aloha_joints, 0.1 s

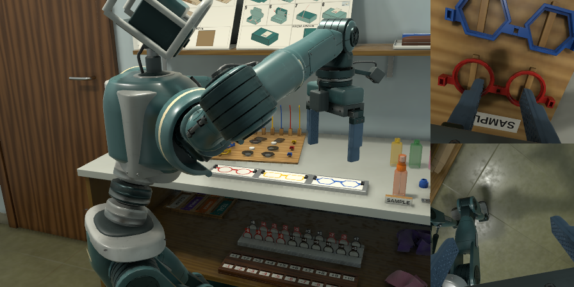R joints 36 117 -9 125 -54 100 -152, 253 -387 1087, 0 0 -100, -2 -100 0, 110. L joints 83 72 -90 72 -90 82 -131, 464 537 845, 0 0 -100, -75 66 0, 44. Torso joints 332. Base. Camera -291 -1014 1365, 40 86 -31, 90 -44 -5
[1.446, 1.250, -1.579, 1.254, -1.573, 1.435, -2.290, 0.40, 0.630, 2.049, -0.155, 2.179, -0.949, 1.745, -2.646, 1.00, 0.332, 0.000, 0.000, 0.000]

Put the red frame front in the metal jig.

[1.426, 1.232, -1.582, 1.234, -1.566, 1.418, -2.298, 0.40, 0.629, 2.049, -0.155, 2.178, -0.949, 1.745, -2.646, 1.00, 0.332, 0.000, 0.000, 0.000]
